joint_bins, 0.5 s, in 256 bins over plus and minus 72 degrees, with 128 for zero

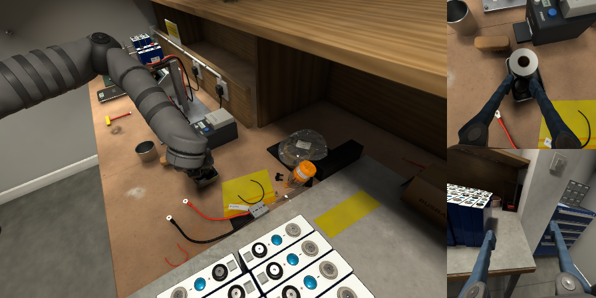R joints -44 19 66 122 -87 49 -89, 306 -609 1008, 99 -5 -14, 1 -92 39, 124. L joints 90 42 -118 110 -152 116 112, 470 334 840, 4 54 -84, 98 -18 -7, 36. Camera 471 -176 1359, 14 73 -67, 95 -30 -13

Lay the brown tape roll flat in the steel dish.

128 128 128 128 128 128 128 255 127 129 127 131 125 126 133 58
